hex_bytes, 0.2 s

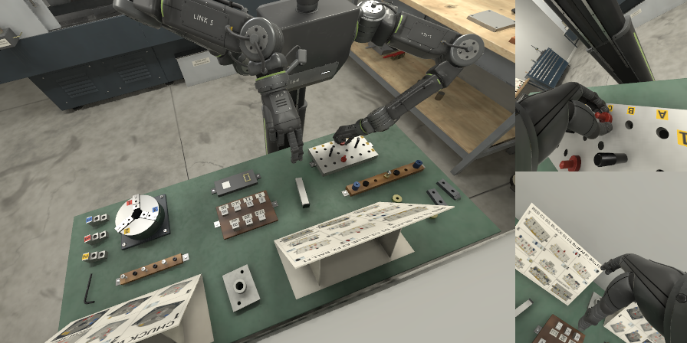R 34 388 340, 0 100 0, 32 0 -95, 81, tips 13 -11 103, 20 89 104, 5 90 105, -8 33 56, -18 32 51. L 302 777 660, 0 100 0, 90 0 -44, 15, tips 12 -24 105, 20 -51 105, 5 -53 105, -9 -36 47, -18 -35 43. Base. Camera 815, -7 83 56, 100 8 0

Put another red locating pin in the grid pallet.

8008008008008008000008008008008008008008008008008008008008008008008028017F2800800800CF67E988181A80D7B080F8007BE80F800800800800800800800800800
